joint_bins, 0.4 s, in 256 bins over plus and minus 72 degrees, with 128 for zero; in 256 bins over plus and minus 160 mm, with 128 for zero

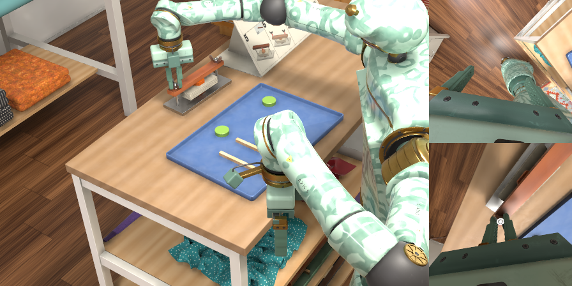R joints 106 39 -96 51 -119 108 53, 650 -376 87, 0 1 -100, -96 -27 0, 14. L joints 143 77 -101 132 164 -132 106, 351 320 219, 0 0 -100, 0 -100 0, 110. Torso joints 228. Base. Camera 348 1202 1098, 10 -79 -61, -99 -8 -6

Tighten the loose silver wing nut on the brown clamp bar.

128 128 129 129 126 129 142 0 128 128 128 128 128 128 128 255 128 128 128 128
